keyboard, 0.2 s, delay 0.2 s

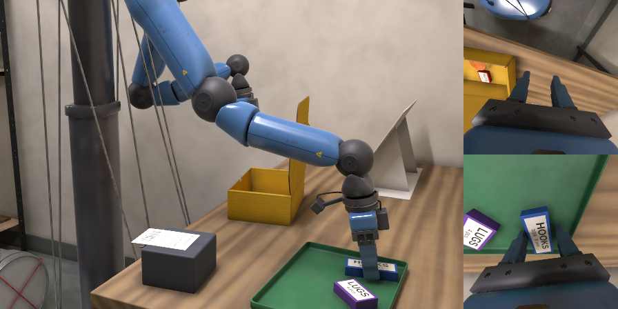R 284 432 883, 21 98 -5, 25 0 97, 57. L 57 291 1531, 17 98 -4, 28 -1 96, 44. Base. Camera 454, 0 23 97, 100 -1 0

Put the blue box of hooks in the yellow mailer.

R> d1 x6
